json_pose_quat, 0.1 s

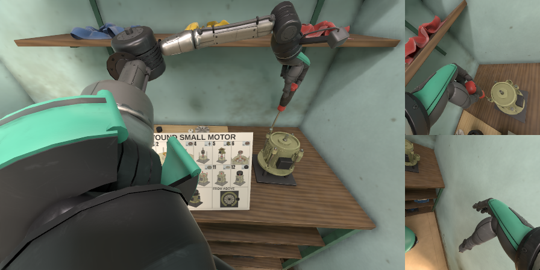R 257 -376 481, 1 0 -100, 99 14 1, 96, tips 15 -12 123, 21 106 124, 4 106 125, -13 107 122, -28 104 102. L 542 299 388, 12 -2 -99, -99 -9 -11, 14, tips 12 -26 124, 15 -66 125, 7 -45 63, -10 -43 56, -22 -42 51. Base. Head 57 39. Camera 48 72 581, 42 65 -63, 84 -55 -1
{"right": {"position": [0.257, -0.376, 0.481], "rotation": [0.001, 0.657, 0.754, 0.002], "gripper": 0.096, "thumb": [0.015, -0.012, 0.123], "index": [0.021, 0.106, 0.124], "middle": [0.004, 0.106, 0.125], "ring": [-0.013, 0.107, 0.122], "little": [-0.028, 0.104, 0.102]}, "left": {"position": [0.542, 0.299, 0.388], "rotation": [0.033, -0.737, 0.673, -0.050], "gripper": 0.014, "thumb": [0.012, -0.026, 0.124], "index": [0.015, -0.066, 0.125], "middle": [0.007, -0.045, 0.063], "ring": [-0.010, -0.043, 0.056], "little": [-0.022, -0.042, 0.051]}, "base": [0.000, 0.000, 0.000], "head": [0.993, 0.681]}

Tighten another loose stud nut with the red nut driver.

{"right": {"position": [0.259, -0.376, 0.481]}, "left": {"position": [0.544, 0.300, 0.383], "rotation": [0.009, -0.569, 0.822, -0.018], "gripper": 0.000, "thumb": [0.017, -0.064, 0.107], "index": [0.022, -0.030, 0.107]}, "head": [0.992, 0.681]}
